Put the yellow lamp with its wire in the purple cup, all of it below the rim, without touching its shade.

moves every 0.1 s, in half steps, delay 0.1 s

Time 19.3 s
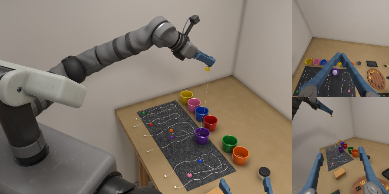C537 R570687388491507599599506508124e519693262 L557636480574562528535500407000e432629463

hold
hold
hold
hold
hold
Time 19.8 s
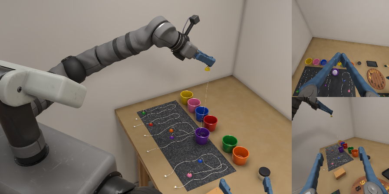C537 R570687388491507599599506508124e519693262 L557636480574562528535500407000e432629463

hold
hold
hold
hold
hold
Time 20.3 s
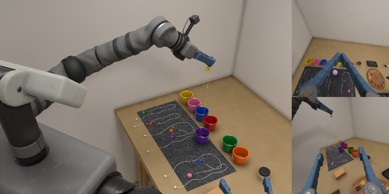C537 R570687388491507599599506508124e519693262 L557636480574562528535500407000e432629463

hold
hold
hold
hold
hold
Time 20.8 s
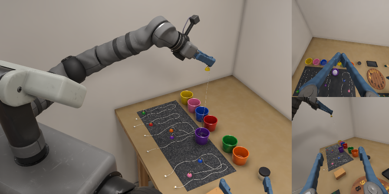C537 R570687388491507599599506508124e519693262 L557636480574562528535500407000e432629463

L499508502
L499518502
L499526502
L500528500
L500528500
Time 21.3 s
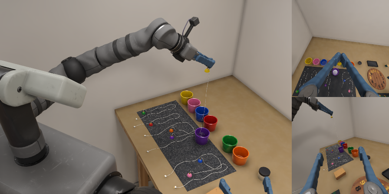C537 R570687388491507599599506508124e519693262 L556638481573562528536500407000e432631463

L500530500
L500530500
L500530500
L500532500e491510504
L500534500e488506505
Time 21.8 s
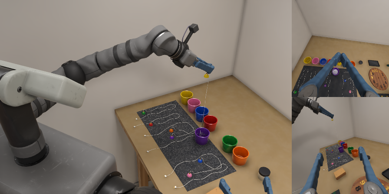C537 R570687388491507599599506508124e519693262 L556644481574562528536500407000e431635464

L500536500
L500534500499500502500
L498536499497500505500
L500536500497500505500
L500536500497500505500
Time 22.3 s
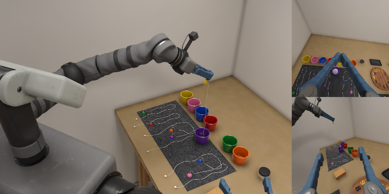C537 R570687388491507599599506508124e519693262 L556651481573563528536500407000e430637464

L500538500497500505500
L500536500499500506500
L500536500499500506500
L500536500499500506500
L500536500497500505500
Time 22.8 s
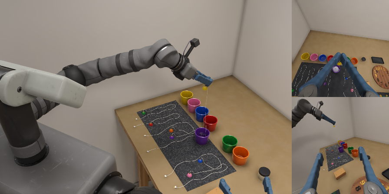C537 R570687388491507599599506508124e519693262 L556659481570566527536500407000e430639464

L501536498497500505500
L500536500497500505500
L500536500497500505500
L500538500497500505500
L501538498497500505500
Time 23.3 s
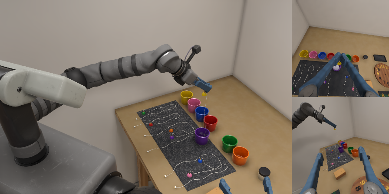C537 R570687388491507599599506508124e519693262 L556666481568569526536500407000e431641463

L500536500499500506500
L500536500499500506500
L499536502499500506500
L500536500497500505500
L500534500497500505500
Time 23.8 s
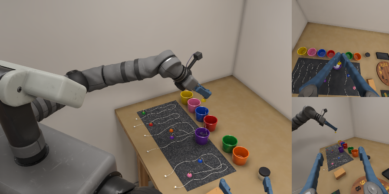C537 R570687388491507599599506508124e519693262 L556675480564573524536500407000e433644462

L500524500
hold
hold
hold
L500502500
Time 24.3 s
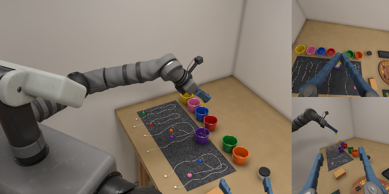C537 R570687388491507599599506508124e519693262 L556678481563574524536500407000e433645461

L500512500499500502500
L500524500498500504500
L501532498
L500536500497500505500
L500536500
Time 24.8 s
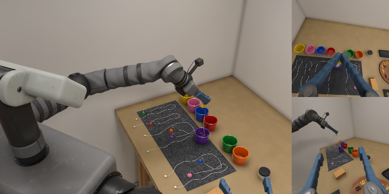C537 R570687388491507599599506508124e519693262 L557682480562575523535500407000e434646461

L500536500499500506500
L500538500499500506500
L500538500499500506500
L500538500497500505500
L500536500497500505500
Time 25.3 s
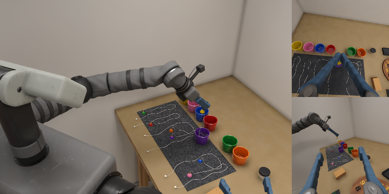C537 R570687388491507599599506508124e519693262 L557689480559578522536500407000e436648459

L502534501497500505500
L502534501497500505500
L500536500499500506500
L500538500499500506500
L500538500
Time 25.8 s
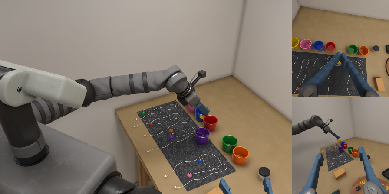C537 R570687388491507599599506508124e519693262 L557697481556580521535500406000e438650457

L500536500497500505500
L500536500497500505500
L500536500497500505500
L500536500497500505500
L500536500497500505500
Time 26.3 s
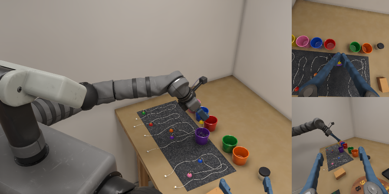C537 R570687388491507599599506508124e519693262 L557704481552583520535500406000e440652455

L500536500499500506500
L502536501499500506500
L502536501
L504536500497498505500
L502536501
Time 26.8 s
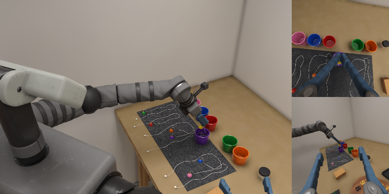C537 R570687388491507599599506508124e519693262 L557712481549585518535500406000e443654452

L504536502499500506500
L504538502499500506500
L504538502499500506500
L502536501497500505500
L502536501
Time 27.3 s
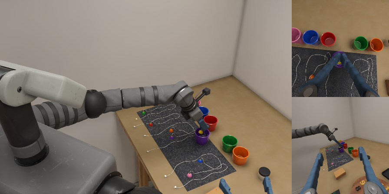C537 R570687388491507599599506508124e519693262 L558720481545587517536500407000e448656448

L502536501
L500536500
L500534500
L501530498
L500522500
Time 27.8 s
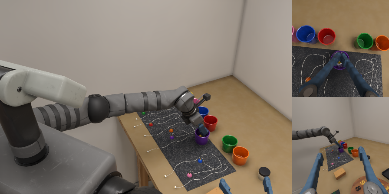C537 R570687388491507599599506508124e519693262 L558727481544588516536500407000e451658444

hold
hold
L500500500
hold
hold
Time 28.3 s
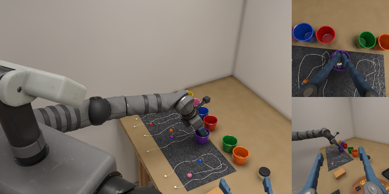C537 R570687388491507599599506508124e519693262 L558730481544588517536500407000e451659443

L500500500500500500510
L500500500500500500507
hold
hold
hold
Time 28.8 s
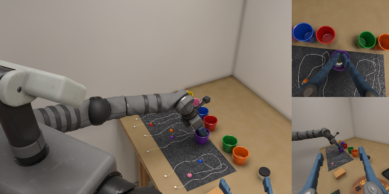C537 R570687388491507599599506508124e519693262 L558730481544588517536500407009e451659443

hold
hold
hold
L498488499
L494470499
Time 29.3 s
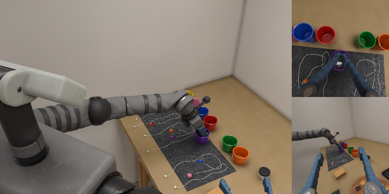C537 R570687388491507599599506508124e519693262 L558730481544588517536500407004e451659443

L487444496501500498500e465490538
L479420492502500496500e446488554
L470404489504500487540
L458394486509500478540
L449398481512500468540
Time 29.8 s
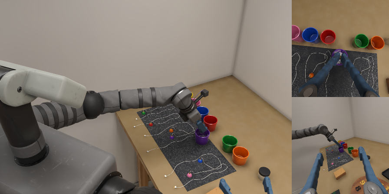C537 R570687388491507599599506508124e519693262 L555718480546587518536500407004e443657451

L445408479513500462540
L455432482510502467540
L472460488506502479540
L490484493503502490518
hold
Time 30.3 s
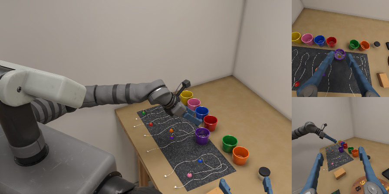C537 R570687388491507599599506508124e519693262 L546701477564573525536500407044e421661463

hold
hold
hold
hold
hold
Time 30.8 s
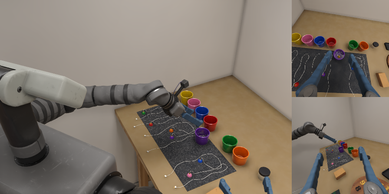C537 R570687388491507599599506508124e519693262 L545701476565572525535500406060e420661463

hold
hold
hold
hold
hold
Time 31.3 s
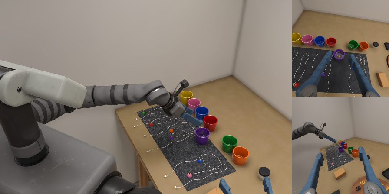C537 R570687388491507599599506508124e519693262 L545701476565572525535500406060e420661463

done
